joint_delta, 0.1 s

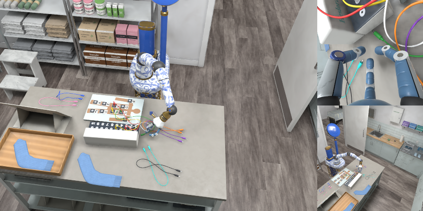R joints -31 56 -5 69 -46 64 -66, 659 125 59, 33 -61 -72, -35 62 -70, 24, tips 0 -20 147, 17 10 147, -17 10 147. Torso joints 530. Base. Camera 1857 305 1796, -64 -6 -76, -11 99 1

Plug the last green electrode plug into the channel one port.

R512477484576477441527501t500500500i500500500m500500500 B500500500
